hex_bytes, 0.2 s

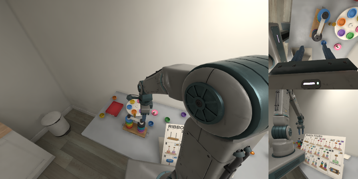R 58 528 374, -1 100 -1, 1 1 100, 60. Base. Camera 781, 0 65 76, 100 0 0

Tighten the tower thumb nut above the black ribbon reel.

done
